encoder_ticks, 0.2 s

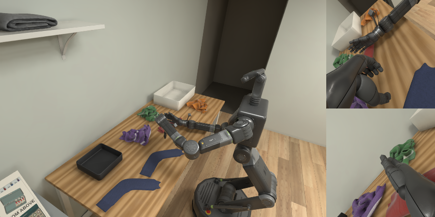R joints 21 -5 -16 73 -74 0 163, 631 -6 99, 59 80 0, 80 -59 5, 30, tips 56 104 74, 27 143 97, 4 153 102, -18 145 97, -41 123 85. L joints 63 41 -52 76 96 -82 -59, 520 209 133, 0 0 -100, -8 100 0, 54, tips 15 -12 124, 21 -81 125, 4 -82 125, -13 -82 122, -28 -84 110. Torso joints 309. Base. Camera 20 1279 1052, 39 -77 -50, -88 -48 5
2283,1994,1861,2875,1207,2043,3897,30,56,104,74,27,143,97,4,153,102,-18,145,97,-41,123,85,2763,2511,1462,2917,3139,1109,1382,54,15,-12,124,21,-81,125,4,-82,125,-13,-82,122,-28,-84,110,309,0,0,2048

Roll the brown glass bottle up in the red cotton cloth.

2307,1972,1908,2825,1364,2085,3729,30,56,104,74,27,143,97,4,153,102,-17,144,98,-44,122,86,2764,2510,1461,2915,3139,1109,1382,55,15,-12,124,21,-81,125,4,-82,125,-13,-82,122,-27,-84,110,309,0,0,2048
